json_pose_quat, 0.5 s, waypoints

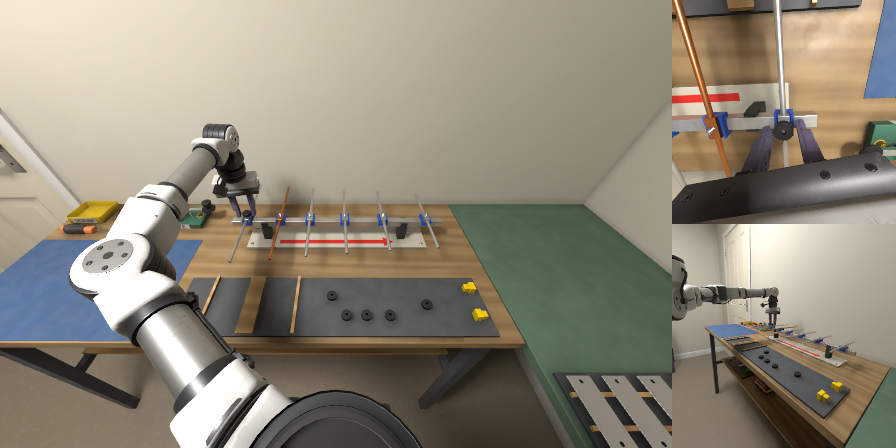R 818 269 910, 1 -1 -100, -18 98 -2, 33. Base. Head 0 42. Camera 254 0 1368, 74 0 -67, 0 -100 0
{"arm": {"position": [0.818, 0.269, 0.910], "rotation": [0.003, -0.093, 0.996, -0.007], "gripper": 0.033}, "base": [0.000, 0.000, 0.000], "head": [0.002, 0.731]}

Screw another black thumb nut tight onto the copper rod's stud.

{"arm": {"position": [0.775, 0.220, 0.943], "rotation": [0.000, -0.249, 0.968, -0.006], "gripper": 0.038}}
